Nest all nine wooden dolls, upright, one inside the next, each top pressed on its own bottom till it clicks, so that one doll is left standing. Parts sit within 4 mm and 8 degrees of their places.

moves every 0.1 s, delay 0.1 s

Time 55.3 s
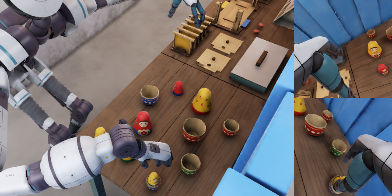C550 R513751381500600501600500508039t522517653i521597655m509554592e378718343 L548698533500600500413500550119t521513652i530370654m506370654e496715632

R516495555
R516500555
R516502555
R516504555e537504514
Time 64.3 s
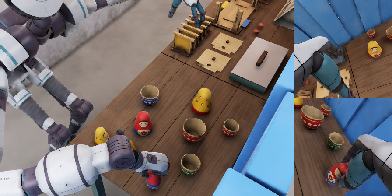C550 R510756371500600500600500508022t522528653i523584655m509556579e373718343 L548699533500600500413500550119t521513652i530370654m506370654e496715632

R528459521t500508499i501491498e539486505
R537469526e545488508
R542479529i501492498e550492512
R544485531e550494515
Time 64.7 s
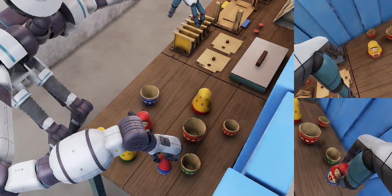C550 R522741380500600500600500508022t522527653i523584655m509556579e387713345 L548698534500600500413500550119t521513652i530370654m506370654e496714632

R544489531e549494517
R545491532t501508499e550494520
R545493532e548495522
R545495532e546495524
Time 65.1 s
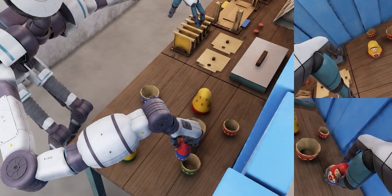C550 R541736393500600500600500508023t522527654i523584655m509556579e408711352 L548698533500600500413500550119t521513652i530370654m506370654e496715631

R545497532e545495526
R545499532e545497529
R546500532e543496531
R546501531e542494533
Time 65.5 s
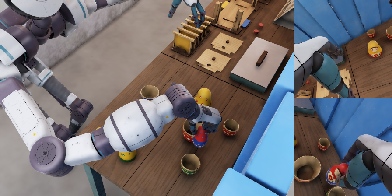C550 R559735406499600500600500508023t522527654i523584655m509556579e427709363 L548699533500600500413500550119t521513652i530370654m506370654e496715631

R545503531e541494535
R545505531e539496538
R545506531e539496541
R545506531e537495543
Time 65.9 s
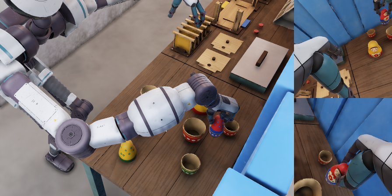C550 R578737419499600500600501509023t522527654i523584655m509556579e445706378 L548698533500600500413500550119t521513652i530370654m506370654e496715631

R543507530e534495544
R539507527e530494543
R530507520
R520506514
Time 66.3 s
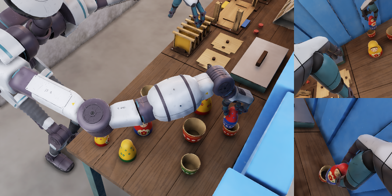C550 R595739432499600500600501509023t522527654i523584655m509556579e459704397 L548699534500600500413500550119t521513652i530370654m506370654e496715631

R510503506
R504501501
hold
hold
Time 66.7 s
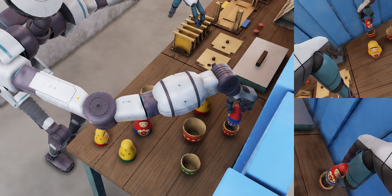C550 R599741434500600500600500509023t522527654i523584655m509556579e463703404 L548699533500600500413500550119t521513652i530370654m506370654e496715631

hold
hold
hold
hold
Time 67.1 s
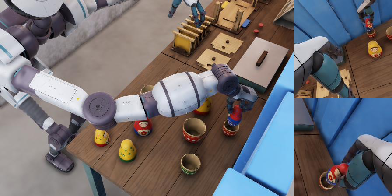C550 R599741434500600500600500509023t522527654i523584655m509556579e463703404 L548699534500600500413500550119t521513652i530370654m506370654e496715632

R501512501500500501500
R501525501499500502500
R501534501
R501532501
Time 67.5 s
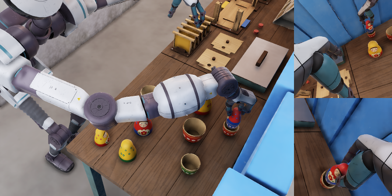C550 R599747434499600499600501508023t522527654i523584655m509556579e464705405 L548698534500600500413500550119t521513652i530370654m506370654e496715632

R500526500
R500518500
R500512499
R500507500
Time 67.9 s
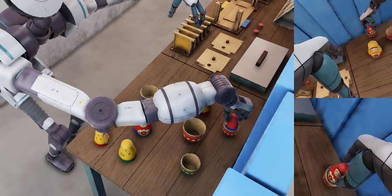C550 R599757434499600499600502508023t522527654i523584655m509556579e463711406 L548698533500600500413500550119t521513652i530370654m506370654e496715632

R500504500e500499499
hold
hold
hold
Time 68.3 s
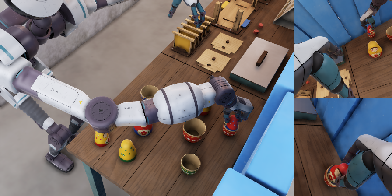C550 R599758434499600499600501509023t522527654i523584655m509556579e463711406 L548698533500600500413500550119t521513652i530370654m506370654e496715632

hold
R500501500t500506499i501495499
R500502500t500502500i500498500
Rt500499500i500501500
R500501500
Rt500499500
R500499500t500499500i500501500
R500497500t500497500i499503500
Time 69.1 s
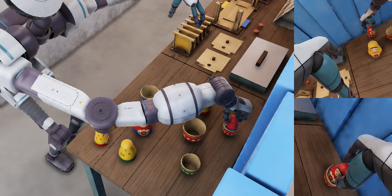C550 R599759434499600499600501509025t522525654i523585655m509556579e463712406 L548699533500600500413500550119t521513652i530370654m506370654e496715632

R500494500t500494500i499509500m500499504
R500490500t500492500i499510500m500500507
R500485500i499509500m499500507
R500476500t500498500m499500507
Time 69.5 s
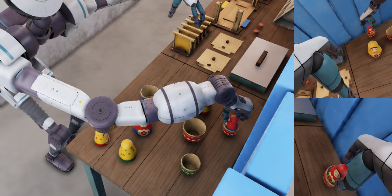C550 R599756434499600499600501508036t521519654i521595655m509556584e463711406 L548699533500600500413500550119t521513652i530370654m506370654e496715632

R500468500m500499506
R500469501m500499505
R500478501
R500489500
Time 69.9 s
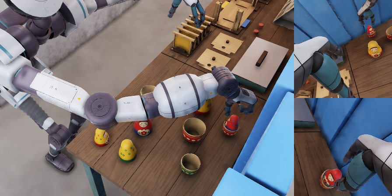C550 R599744434499600499600501508038t522518654i521598655m509555592e464705406 L548698533500600500413500550119t521513652i530370654m506370654e496715632

Rm500500501
hold
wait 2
Rt500497500i501505500m500500505
Rt500487501i501515501m499506527
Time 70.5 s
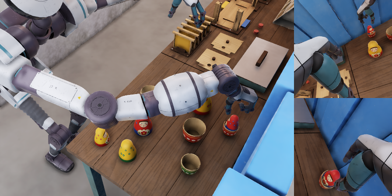C550 R599743434499600499600501508038t522518654i521598655m508554593e464704406 L548699533500600500413500550119t521513652i530370654m506370654e496715632

Rt500477500i508523500m498535552
Rt500475498i509524498m498565551
Rt500482497i508516497m500560531
Rt500490498i506508499m503538507
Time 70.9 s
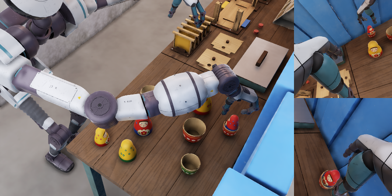C550 R599743434499600499600501508089t521496654i528622655m506588647e464704406 L548699533500600500413500550119t521513652i530370654m506370654e496715632

Rm503518500
hold
hold
R490499500500499500500t500502500i500494501m500497500e492500486
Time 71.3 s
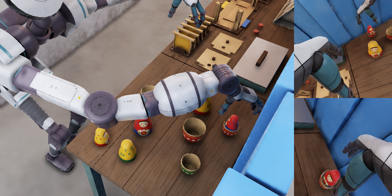C550 R599743434499600499600501509119t521486652i534630653m509629654e464704406 L548699533500600500413500550119t521513652i530370654m506370654e496715632

R478499499501497500500t500505501i500491501m500493500
R462499497501494500500t500508501i500489501m500490500
R450501496501492501500t500509501i500490500m500490500
R443502496500491501500t500510500i500490500m500490500e462514451
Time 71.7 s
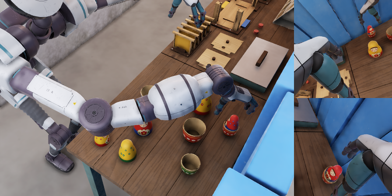C550 R591742434499600499599501513110t522491653i534620654m509623654e458706396 L548699534500600500413500550119t521513652i530370654m506370654e496715632

R443502497501491501500t500510500i500490500m500489500e462512455
R443503497501491501500t500511500i500489500m500489500e462512460
R443504497501491502500t500511500i500494500m500489500e462512464
R443503497501491502500t500505500i500495500m500495500e462510467
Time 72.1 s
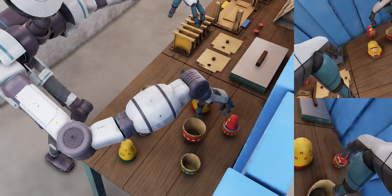C550 R568743432500600499597500525083t522504653i534607654m509609654e442712377 L548699533500600500413500550119t521513652i530370654m506370654e496715632

R443503497501491502500t500504500i500497500m500496500e460511469
R443503497501491502500t500504500e461508472
R443503497501491502500m500498500e460507474
R443503497501491501500t500501500e459506475
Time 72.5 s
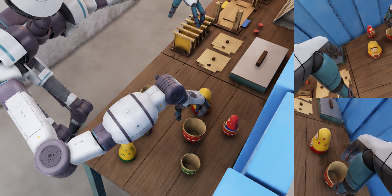C550 R545744431500600499593500537070t522512653i534602654m509602654e426716363 L548698533500600500413500550119t521513652i530370654m506370654e496715632

R443504497501491501500t500501500i500499500e458506477
R443503496501491502500e458505479
R443502496501491502500e457503481
R443503497501491502500e456502482
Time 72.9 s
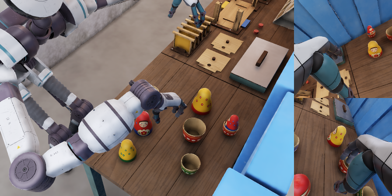C550 R522745429501600499588500548067t522514653i534601654m509601654e408719353 L548698533500600500413500550119t521513652i530370654m506370654e496715632

R444503497501491501500e455501484
R444504497501491501500e453500485
R443503497501491501500
R443503497501491502500
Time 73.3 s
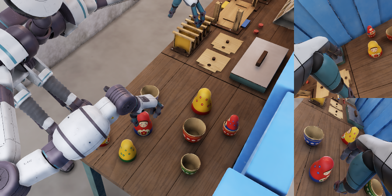C550 R498746428501600500581499559067t522514653i534601654m509601654e389719346 L548699533500600500413500550119t521513652i530370654m506370654e496715632

R443503497500491502500
R443505496500491501500
R444506497501491501500
R447508497501491501500e448490496
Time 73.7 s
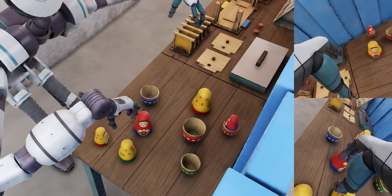C550 R475747427501600500573500568067t522514653i534601654m509601654e368718342 L548699533500600500413500550119t521513652i530370654m506370654e496715632

R453510497501492502500i500501500
R465511498501494502500
R478512498501496501500
R489509499
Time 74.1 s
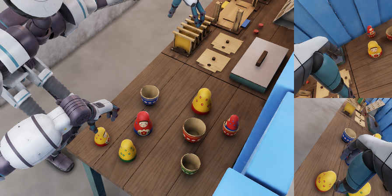C550 R456751425500600501565499576067t522514653i534601654m509601654e349715341 L548698533500600500413500550119t521513652i530370654m506370654e496715632

R496504499500499501500
hold
hold
R500512500t500502500i500498500m500498500
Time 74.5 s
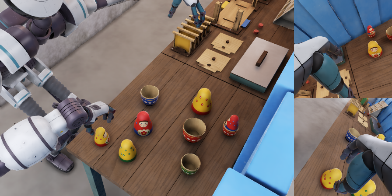C550 R453753425500600501563500577067t522514653i534602654m509601654e345715341 L548698533500600500413500550119t521513652i530370654m506370654e496715632

R499525500t500505500i500495500m500495500
R499536500i500495500m500495500
R499536500499500500500t500505500i500495500m500495500
R500524500t499504500i500495500m500495500
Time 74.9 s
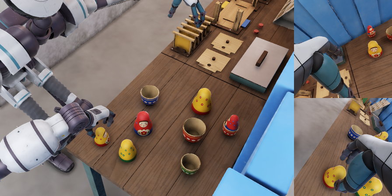C550 R453762425499600501563500577059t522518653i534598654m509597654e344718342 L548698533500600500413500550119t521513652i530370654m506370654e496715631

Rt499504500i500495500m500495500
R500500500500500500500t500504500i500495500m500495500
Rt500504500i500495500m500495500
Rt500504500i500495500m500495500
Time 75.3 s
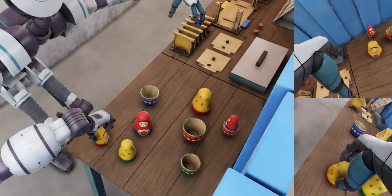C550 R453768425499600500563501577049t521522653i534591654m509591654e344720343 L548698533500600500413500550119t521513652i530370654m506370654e496715631

Rt500504500i500495500m500495500
Rt500501500i500499500m500499500
Rt500504499m500499499
Rt500505499i500499499
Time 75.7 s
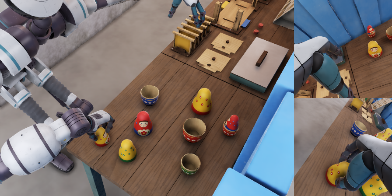C550 R453768425499600500563501577044t521524653i534588655m509587655e344720343 L548699533500600500413500550119t521513652i530370654m506370654e496715631

Rt500506499i500497499m500497499
hold
hold
Ri499497500
hold
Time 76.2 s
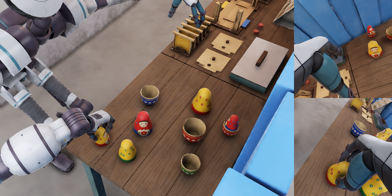C550 R453768425499600500563501577042t521525653i534588654m509587654e344720343 L548699533500600500413500550119t521513652i530370654m506370654e496715631

hold
R500489500500501500500e501493499
R502477500500503500500e501489497
R510462500500506500500e512489497
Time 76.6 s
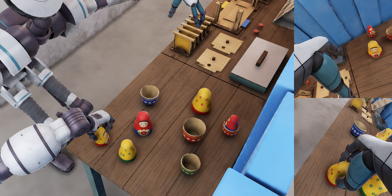C550 R452767425499600500564501577042t521525653i533588655m509587654e344719343 L548699533500600500413500550119t521513652i530370654m506370654e496715632

R518455502500507500500e523491496
R531455502500508500500
R541461502500508500500
R548469503500508501500
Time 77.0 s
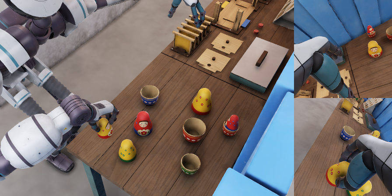C550 R460750426499600500571500571042t521525653i533588655m509587654e352715341 L548698533500600500413500550119t521513652i530370654m506370654e496715632

R551475503500508500500
R554481503499508500500e556497506
R555484504499508499500e554496508
R556486504499508499500e552496510
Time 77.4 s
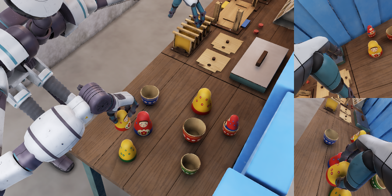C550 R480739427498600501579501562042t521525653i533588655m509587654e376715342 L548699533500600500413500550119t521513652i530370654m506370654e496715631

R556489503500508499500e550497513
R557490503500508499500e547495514
R557492503499508499500
R557492503499508499500
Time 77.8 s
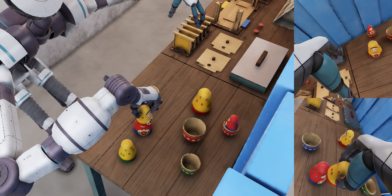C550 R504734428498600501585501553042t521525653i533588655m509587654e397713348 L548699533500600500413500550119t521513652i530370654m506370654e496715631

R557493503499508499500
R558494503499508498500
R558495503499508498500e541491522
R558496503499509499500e540489524
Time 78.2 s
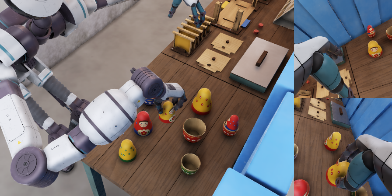C550 R528730430498600501590502543042t521525653i533588655m509587654e417711356 L548699533500600500413500550119t521513652i530370654m506370654e496715632

R558496503499509499500e539489526
R558498503499508498500e539492529
R558499503499508498500e538492531
R558500503499508498500e537491533
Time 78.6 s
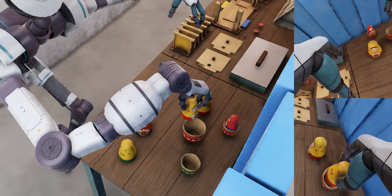C550 R552728432497600501595502531042t521525653i533588655m509587654e434706368 L548699534500600500413500550119t521513652i530370654m506370654e496715632

R558501503499508498500e537490536
R558503502499508498500e536490539
R558503502499508498500e536489543
R555505502499508498500e534490545
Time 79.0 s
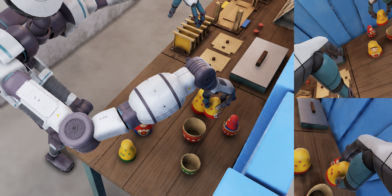C550 R575729433497600501598502521042t521525653i533588655m509587654e450702383 L548698533500600500413500550119t521513652i530370654m506370654e496714632

R549508502499508498500e530492544
R537510501499506498500e521496535
R524511500499504498500e513499523
R511509499
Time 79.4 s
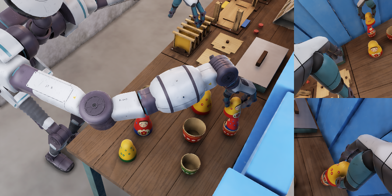C550 R595731435497600501599503510042t521525653i533588655m509587654e463698402 L548699534500600500413500550119t521513652i530370654m506370654e496715631

hold
hold
R500501499499500499500
Rt501505500
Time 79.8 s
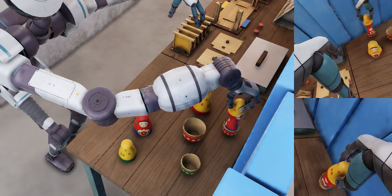C550 R598733435499600501600501509042t521525653i533588655m509587654e464698405 L548698533500600500413500550119t521513652i530370654m506370654e496715632

R500503500t501507499i500496499m500497499
R501513499501501500500t502512499i500494499m500495499
R502526499502501499500t502515497i499493498m500493498
R502539499
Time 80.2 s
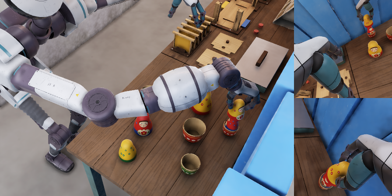C550 R598735435499600501600501508042t522525653i534587655m509587654e464699404 L548698534500600500413500550119t521513652i530370654m506370654e496715632

R501545500t501515497i499492498m499492498
R500539500
R500528500e498512499
R500517500
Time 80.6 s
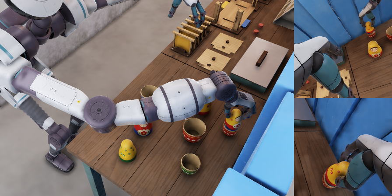C550 R599752435500600502600500508041t522526653i534587654m508586654e463709404 L548699533500600500413500550119t521513652i530370654m506370654e496715632

R500512500
R499510499
R500509499
hold
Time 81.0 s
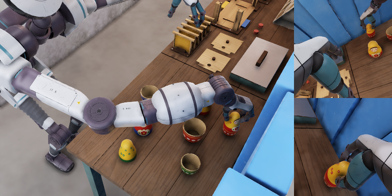C550 R599756435500600502600500508040t522526653i534587654m508586654e462711404 L548698534500600500413500550119t521513652i530370654m506370654e496715632

hold
hold
R499498498t499513498i499493499m501494498
R496488496t499512498i499494499
R485477486t499511499m501495499
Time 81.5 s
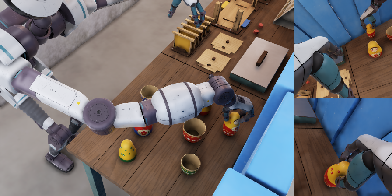C550 R598755434500600502600500508041t522526653i534587654m509586654e462711403 L548699534500600500413500550119t521513652i530370654m506370654e496715632

R472470475t500510499
R463470467i499495500e472492455
R461473466e469493456
R462477466t500510498e468494459
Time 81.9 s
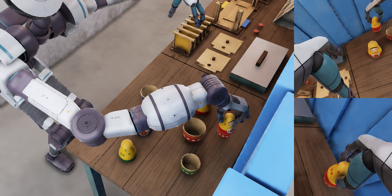C550 R587744424501600501600499508041t521525654i534587655m509587655e454708390 L548698533500600500413500550119t521513652i530370654m506370654e496715632

R462481466m500495499e467497462
R460484465e466498464
R459486463t501509499e463499465
R458490462e462501467
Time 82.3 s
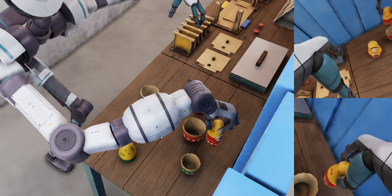C550 R571737410501600501600499508041t521526653i534587655m509587655e440707374 L548699534500600500413500550119t521513652i530370654m506370654e496715632

R458494463e461501469
R461497465m500496498
R464499468
R472501476
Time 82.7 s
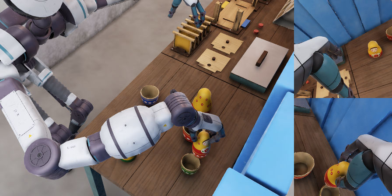C550 R555735395501600501600499508041t521525654i534587655m509586655e424708361 L548698533500600500413500550119t521513652i530370654m506370654e496715632

R480502483
R490502491
hold
hold
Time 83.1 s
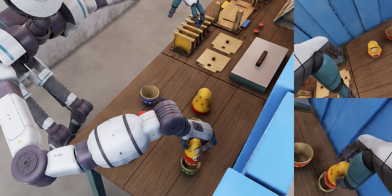C550 R548735389501600502600499508041t521525654i534587655m509586654e415710355 L548698533500600500413500550119t521513652i530370654m506370654e496715632

hold
hold
R500512499502500500500
R499525498504500500500
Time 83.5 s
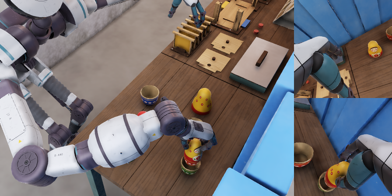C550 R548735389500600502600500508041t521525654i534587655m509586654e415710355 L548698533500600500413500550119t521513652i530370654m506370654e496715632

R499536498e492517499
R500534499502500499500e493514499
R500527500
R499520501
